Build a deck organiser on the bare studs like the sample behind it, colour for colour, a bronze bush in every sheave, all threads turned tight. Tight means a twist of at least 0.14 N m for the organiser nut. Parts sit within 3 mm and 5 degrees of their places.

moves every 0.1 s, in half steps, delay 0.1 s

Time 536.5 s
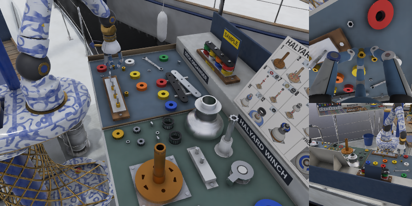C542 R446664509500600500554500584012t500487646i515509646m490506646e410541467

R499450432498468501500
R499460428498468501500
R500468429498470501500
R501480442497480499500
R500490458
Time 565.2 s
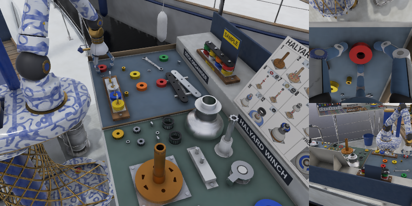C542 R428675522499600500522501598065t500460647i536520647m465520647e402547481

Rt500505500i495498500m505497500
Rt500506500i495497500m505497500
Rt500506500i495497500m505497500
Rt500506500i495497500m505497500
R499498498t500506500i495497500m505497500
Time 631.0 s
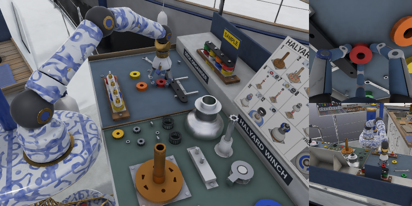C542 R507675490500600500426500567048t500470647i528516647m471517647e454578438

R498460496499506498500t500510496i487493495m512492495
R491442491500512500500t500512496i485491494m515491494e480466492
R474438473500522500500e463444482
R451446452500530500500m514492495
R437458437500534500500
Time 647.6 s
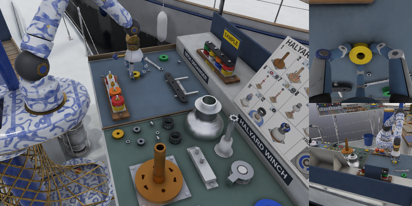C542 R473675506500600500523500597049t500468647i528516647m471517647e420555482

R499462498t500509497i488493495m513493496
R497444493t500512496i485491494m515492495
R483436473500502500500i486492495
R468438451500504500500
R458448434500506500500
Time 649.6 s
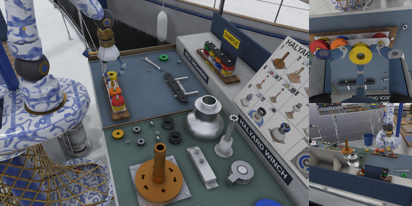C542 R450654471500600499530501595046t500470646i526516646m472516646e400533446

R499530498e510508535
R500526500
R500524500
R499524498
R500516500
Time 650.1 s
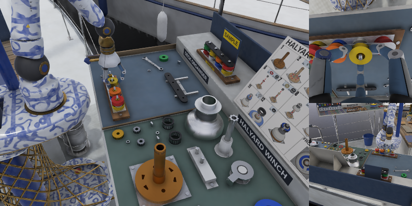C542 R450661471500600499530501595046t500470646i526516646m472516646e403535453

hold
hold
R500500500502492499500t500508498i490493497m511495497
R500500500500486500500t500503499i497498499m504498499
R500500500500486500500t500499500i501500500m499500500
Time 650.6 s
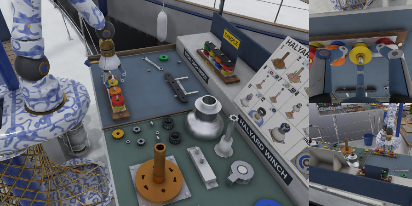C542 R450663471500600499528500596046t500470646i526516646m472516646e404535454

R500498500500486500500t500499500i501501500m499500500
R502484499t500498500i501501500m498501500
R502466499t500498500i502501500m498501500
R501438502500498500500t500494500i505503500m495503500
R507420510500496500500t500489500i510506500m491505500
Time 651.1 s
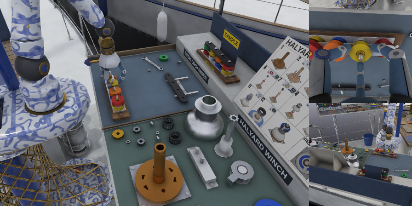C542 R450659471500600499519500598051t500467646i528517647m470517647e402534450

R526440532502492499500t500486500i513507500m489507500
R547474557502490499500t500489500
R560502580502488499500
R565518586501488497500
R568524587503488496500
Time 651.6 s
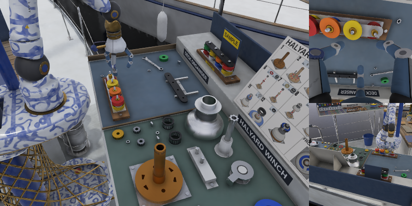C542 R459648483501600501511499599080t500452646i541524647m459524647e402534452

R568524587505488496500e543542586
R570522586505488496500e543548577
R568522587505486496500e545552567
R568524587505486496500
R569524589505488496500
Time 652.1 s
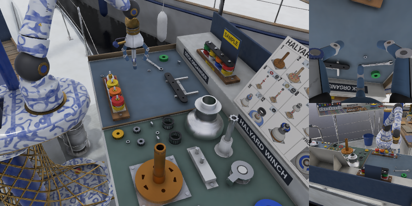C542 R477654506503600502499498600081t500451646i542524647m458524647e415547474

R569524589505488496500
R570524586505488496500
R570524586505488496500
R570522586505486496500
R568522587505486496500
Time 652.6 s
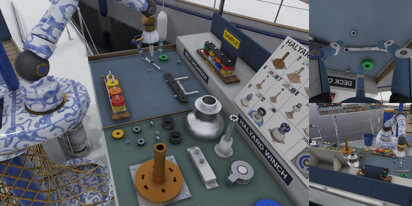C542 R496660529505600505488496599081t500451646i542524647m458524647e429565487

R565522582505488496500
R551518565
R534512544503498496500
R517506523
hold
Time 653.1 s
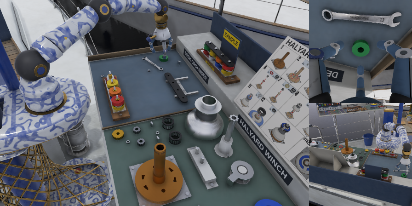C542 R510665548507600507480495598081t500451646i542524647m458524647e443591493

hold
hold
R502498499500498500500
R502504499t500503500i498499500m502498500
R503524501t500505500i496498500m504497500
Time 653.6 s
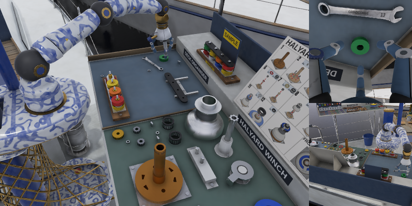C542 R511665549507599507479494598081t500451646i542524647m458524647e444592493

R504540505t500505500
R504542503t500505500i496498500m504498500
R502532499t500505500i496498500m504498500
R500516500t500505500i496497500m504498500
Rt500505500i496497500m504498500
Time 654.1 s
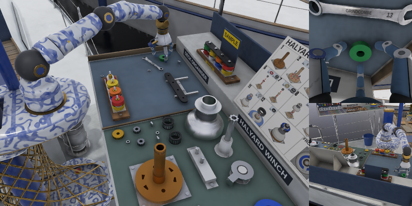C542 R512674549507600507479494598070t500458647i538522647m463521647e446598493

R500500500t500505500i496497500m504498500
Rt500505500i495498500m504497500
Rt500505500i495498500m504497500
Rt500505500i495498500m505497500
Rt500505500i496497500m505498500
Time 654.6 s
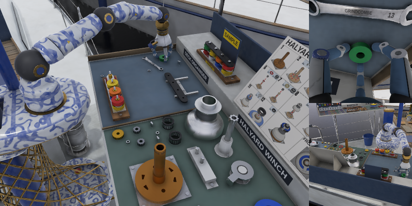C542 R512675549507599507479494598056t500466647i532518647m468518647e446598493

R500498500t500505500i496497500m505498500
R500490500t500502500i499499500m505498500
R499480498t500503499i495497498m505497498
R498458496500504500500t500507497i489494496m510494496
R491442491500510500500t500511496i484492494m513491494
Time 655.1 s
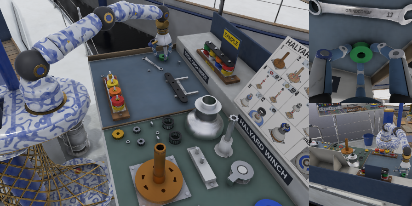C542 R512673549507599507479494598049t500469647i529517647m473516647e445597493

R471440472500516500500t500511496e456412501
R448450451498520501500e433388499
R432464437498524501500i486493495
R427476430498524501500
R424480428499524503500
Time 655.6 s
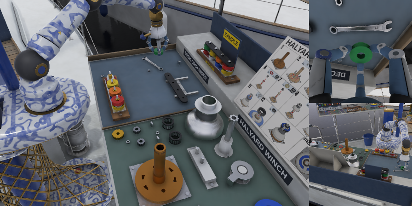C542 R502660540508599506494494600046t500470646i528516646m473515646e433574492

R424482428499524503500
R424482428498524501500
R425482427498526501500e435440465
R424482428498526501500
R425484430496524502500
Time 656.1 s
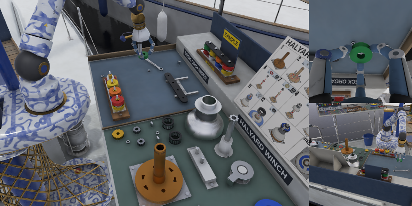C542 R482655521509599505516494598046t500470646i528516646m473515646e415552482

R426486429496524502500
R426486429498524501500
R425488427498524501500
R426490429498526501500
R428492432498524501500
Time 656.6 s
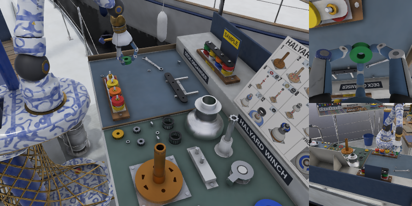C542 R462651502510599503538494592046t500470646i528516646m473515646e400539466

R432494437498522501500
R447498450498514501500
R466498465498506501500
R484498485
hold
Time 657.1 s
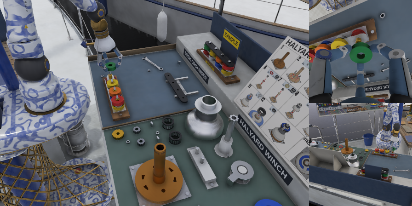C542 R446650487511599501552494585046t500470646i528516646m473515646e395532446

R500500500
hold
R500502500
R500512500498502501500
R499524498497502504500
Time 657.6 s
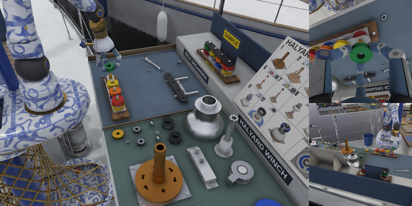C542 R446650486510599500552494585046t500470646i528516646m473515646e395532445

R499532498499500503500e496508544
R499532498e496510544
R500530500e499508536
R500526500
R500526500
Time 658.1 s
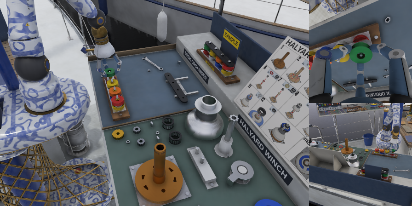C542 R445658486509600499552496585046t500470646i528516646m473515646e395535456

R500524500i487492495
R500516500
hold
hold
hold
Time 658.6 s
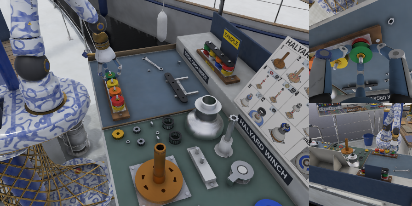C542 R445663486509600500552496585046t500470646i528516646m473515646e396536461

R500500500500506500500t500508498i490494497m509494497
R500500500500512500500t500503499i496498499m503498499
R500498500500514500500t500499500i501500500m499500500
R500498500500514500500t500499500i501501500m499501500
R500490500500510500500t500498500i502501500m499501500
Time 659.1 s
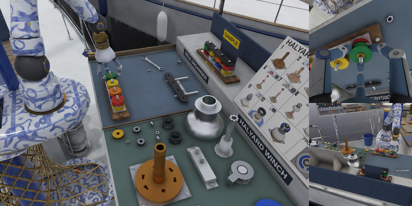C542 R445662486509600499559496580049t500469646i529516646m472516646e396536461

R500476500t500498500i502501500m498501500
R500456500t500496500i503502500m497502500
R500442500t500496500
R500448500
R502464499t500498500m499501500
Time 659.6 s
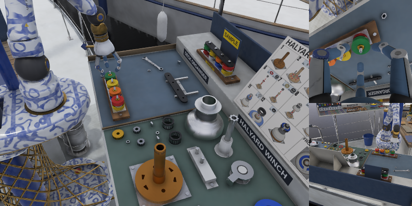C542 R445653486509600499562495579057t500464646i532518646m469518646e394534452

R500480500
Rt500499500m499500500
R500500500m499500500
hold
hold
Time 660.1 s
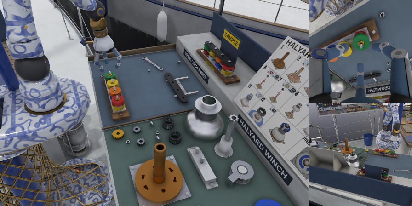C542 R445649486509600498562496579059t500463647i533519646m468518646e395532446

hold
Rt500493502i506503502m494504502
Rt500479504i518510504m482511504
Rt500468503i530518502m470518502
Rt500465498i532519498m468519498
Rt500476497i523514496m477513496
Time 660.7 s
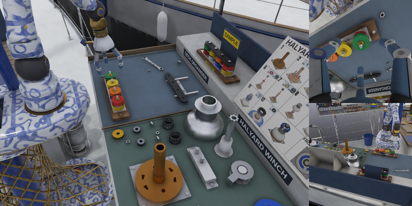C542 R445649486509600498562496579108t500438651i554531651m446531650e395533447

Rt500485497
Rt500493498
Rt500497499
R502500499t500506500i498499500m502499500
R511500499500502500500t500514500i493496500m507496500
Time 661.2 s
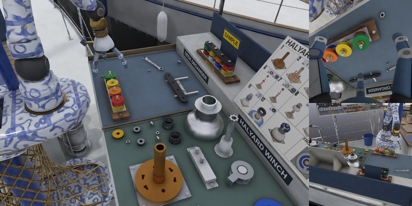C542 R446649486509600498562496579142t500417647i571541647m430541647e395533447

R524500500501504502500i490494500m510494500
R538500500501508502500t500510500i490494500m510494500
R547502497499510503500t500506500i491494500m510494500
R556504498500512504500t500504500i491494500m510494500
R561504498502512504500t500504500i491494500m510494500
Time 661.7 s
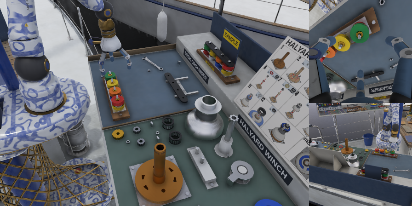C542 R456650486506600498567498574113t500435647i556532647m445532647e397535457

R561506498501514502500t500505500i490495500m510494500e526522554
R559506499499514503500t500507500i490495500m510494500e530526554
R561508498499512503500t500508500i490495500m510494500e537526549
R561510498502512504500t500508499i490494499m510494497e541528540
R561510498502512504500t500508500i490494495m510494493
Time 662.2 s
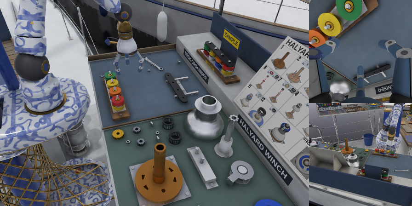C542 R471651485502600497575500566087t500443647i543525647m458524647e404541468

R559510499499514503500t500508500i490494491m510494489
R558512497499514503500t500508500i490494487m511494488
R558514497501512502500t500511495i490494490m510494492
R560514496501512502500t500512491i492495494m504498496
R559514499499512503500t500511489i496498498m503499499
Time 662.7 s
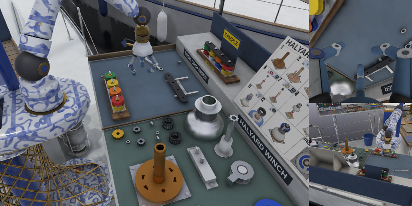C542 R486655484498600497583503556053t500457644i527516634m474515633e417549477

R559514499499512503500t500512490i497498500m502499500
R559516499501514502500t500510495i499500500m501500500
R558516497501514502500t500504501i494496497m506496497
R558516497499512503500t500494504i499500500m501499500
R558518497499512503500t500498498
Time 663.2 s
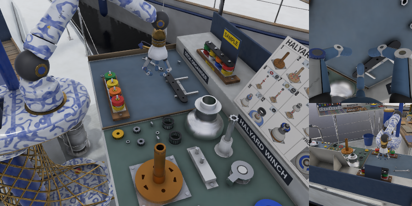C542 R502659484495600497589506546037t500471635i522513632m478513632e431560481

R559518499499512503500t500502496m498501501e551552505
R559518499499514503500e552554502
R558518497499514503500t500503499i501500500e552554493
R556518498499512503500t500503499i498499499m502499499e551554487
R554516497501510502500t500502500i501500500m500501500e548554484
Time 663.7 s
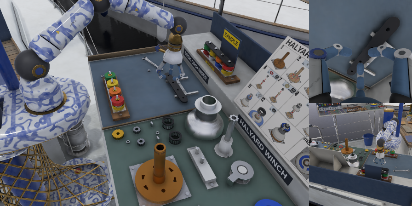C542 R518664483490599496593511535038t500472633i523513633m477513632e446574481

R546514498500508500500t500501500m499500500e541548485
R537512498500506500500m499501500
R526508499500504500500
R517504499
R509502500
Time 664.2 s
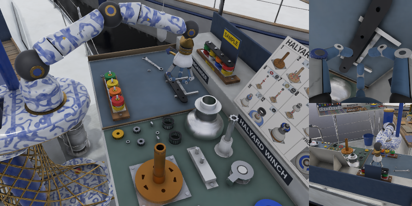C542 R528667483489599496595512529038t500473633i523513633m477514632e456587476

hold
hold
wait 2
Rt500491504
Rt500487505
hold
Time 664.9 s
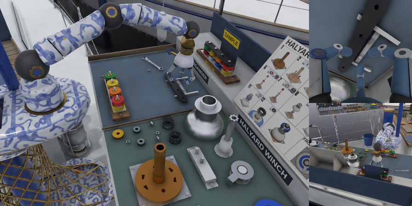C542 R529667483489599496595512529043t500466636i523513633m477514632e457588475

hold
hold
hold
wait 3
R492522497500498500500
R487544495500496500500
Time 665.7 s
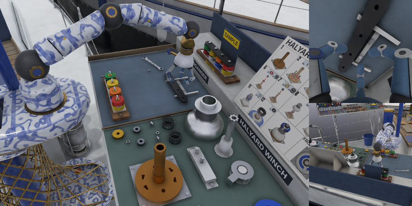C542 R528668483489599496595512529047t500460638i523513633m477514632e457588475

R489544496500496500500t500499501
R496530500
R498514501
R500504500
hold
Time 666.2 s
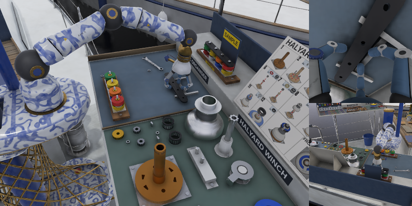C542 R527676482489599496594512531047t500459639i523513633m477514632e456589477

hold
Rt500513498
Rt500516497
hold
Rt500514496
Rt500516495m500498500
Rt500516495
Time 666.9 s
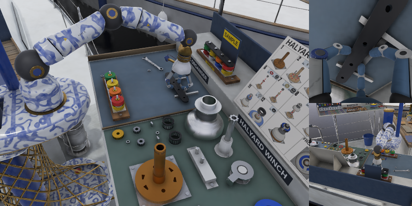C542 R527676482489599496594512531042t500470638i524516633m477516632e456589477

Rt500513495i499496499m500495500
Ri499494499
Rm500493500
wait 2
R500492500
R499480498
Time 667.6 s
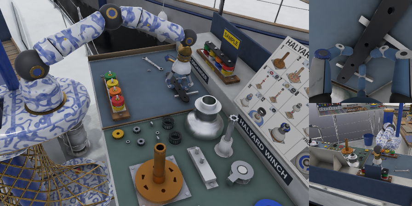C542 R527676482489599496594512531042t500474638i523518633m477519633e456589477

R492456497
R478436495
R448438489
R417454479501502502500e432416519
R398468475
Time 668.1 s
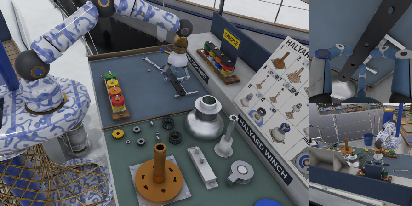C542 R516663480489599497594511531042t500474638i524518634m477519634e446574479

R393476475
R392478474
R392478474497502504500
R392478474e422440486
R393478475e421442478
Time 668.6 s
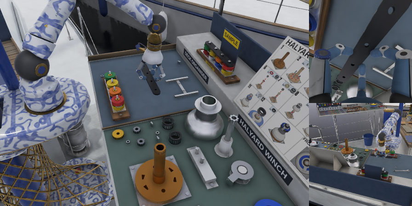C542 R491657474489599497595512530042t500474638i524518634m477519634e429557478

R396478476e423444468
R400478476
R423484481
R447490487
R475494494
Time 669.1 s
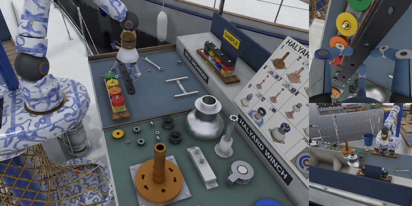C542 R466653468489599496595512530042t500474638i524518634m477519634e410542469

hold
hold
hold
hold
R484502494499500498500
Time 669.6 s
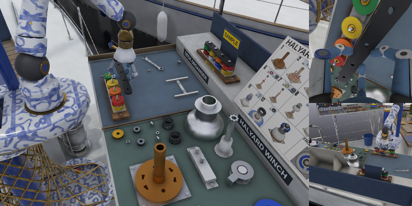C542 R464652468488599496595513530042t500474638i524518634m477519634e407541467

R469506490499502494500
R459506488500502491500
R459506488500500491500
R466504489499500494500
R476504491498500496500
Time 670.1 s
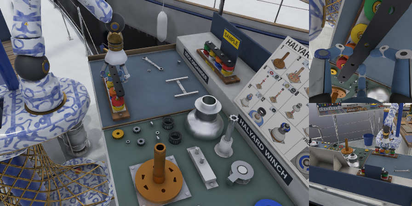C542 R456654465494600496595507529042t500474638i524518634m477519634e401537460

R487510495499500498500
R495518498
R500522500
R502522499
R500520500
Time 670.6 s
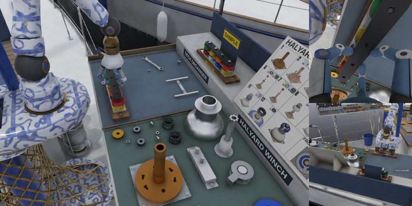C542 R454658465495600495596506529042t500474638i524518634m477519634e401536460

R500520500
R500512500
hold
hold
hold
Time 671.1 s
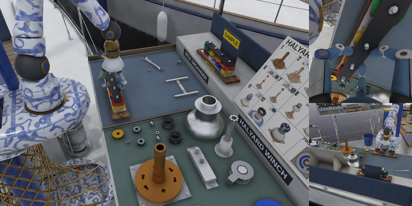C542 R454662465495600495596506529042t500474638i524518634m477519634e403538463

R503500501t500506498i499497500m500497500
R504500500t500499500i499500500m501500500
R505498502i501500500m499501500
R507494501t500499500i502501500m498501500e496502506
R505484502t500499499i503501500m497502500
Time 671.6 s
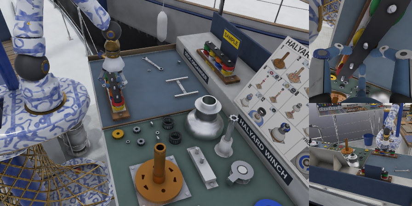C542 R454661465495600495596506529044t500471639i524518634m477519634e403538463

R503472501t500499499i503502500m497502500
R502462499t500493499i508503506m492502506
R500462500t500491502i507501506m493500506
R500476500t500494502i505499504m495498504
Rt500498500
